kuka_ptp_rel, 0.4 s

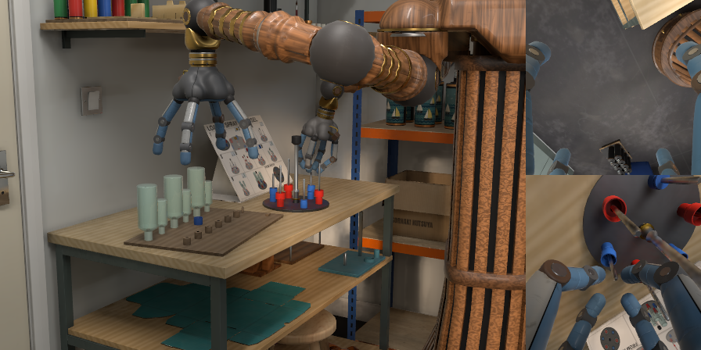R joints 100 97 -105 135 74 -65 46, 459 -501 942, 24 -3 -97, 96 -13 24, 36, tips 0 -28 179, 27 0 179, 0 28 179, -28 0 179. L joints 84 96 -75 123 103 -99 130, 503 446 1136, 0 0 -100, 0 -100 0, 195, tips 0 110 179, 110 0 179, 0 -110 179, -110 0 179. Torso joints 309. Base. Camera -25 1847 1357, 27 -95 -18, -96 -27 0

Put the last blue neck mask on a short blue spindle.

R: PTP_REL {A1 -1.71, A2 1.86, A3 4.95, A4 -7.94, A5 8.99, A6 -0.66, A7 -10.59}
R: GRIP(58.0)
R: SET_thumb({thumb_x 0.0, thumb_y -5.5, thumb_z 0.3})
R: SET_index({index_x 5.4, index_y 0.0, index_z 1.0})
R: SET_middle({middle_x 0.0, middle_y 5.2, middle_z 0.0})
R: SET_ring({ring_x -3.4, ring_y 0.0, ring_z 0.1})
L: PTP_REL {A1 -0.06, A2 -0.04, A3 -0.09, A4 -0.12, A5 -0.06, A6 0.01, A7 -0.08}
